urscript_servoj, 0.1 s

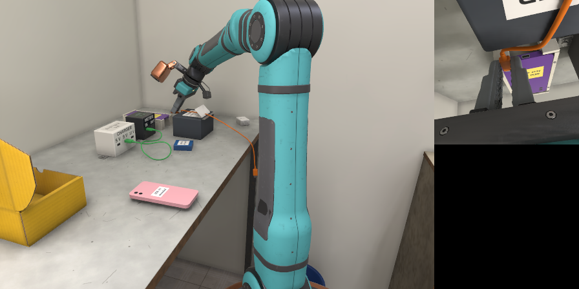R joints 61 2 105 29 57 -64, 466 -549 928, 51 -9 -86, 17 99 0, 11. Base. Camera 109 602 1248, 15 -92 -36, -99 -17 1
servoj([1.0671, 0.0306, 1.8253, 0.5060, 0.9881, -1.1152])
rq_move(229)
set_base([0.000, 0.000, 0.0000])

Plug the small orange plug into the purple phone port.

servoj([1.0661, 0.0288, 1.8359, 0.5091, 0.9794, -1.1206])
rq_move(254)
set_base([0.000, 0.000, -0.0003])
